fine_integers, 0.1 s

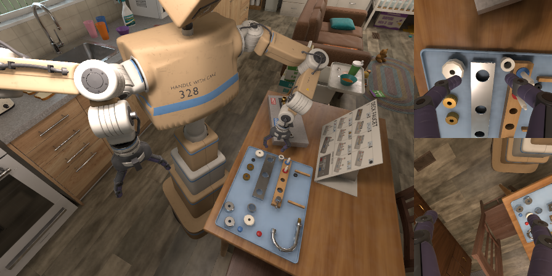R 296 -337 1163, 0 0 -100, 0 100 0, 126, tips 0 -74 146, 0 74 147. L 301 290 844, 0 0 -100, 82 57 0, 63, tips 0 40 146, 0 -39 146. Base. Camera 633 -340 1663, -55 36 -76, 57 82 -2
29635,-33722,116309,8,-31403,51,12610,0,-7443,14610,0,7370,14671,30103,28996,84366,14596,27790,4,6258,0,3999,14573,0,-3918,14645,0,0,0

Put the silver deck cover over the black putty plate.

29628,-33751,116299,7,-31397,30,12610,0,-7436,14613,0,7360,14675,33344,23390,83236,15204,27474,-2,6285,0,4024,14575,0,-3912,14607,-9,13,1
